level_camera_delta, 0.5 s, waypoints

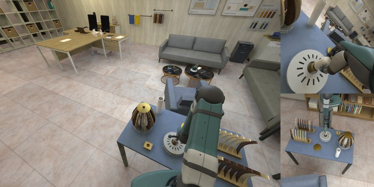R 309 866 435, 0 100 0, 38 0 92, 20, tips 15 22 124, 15 69 125, 6 45 62. Base. Camera 1820, 0 66 75, 100 0 0

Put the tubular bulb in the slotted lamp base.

R500504501500500500484t500512497i502489498m500500500 B500500500
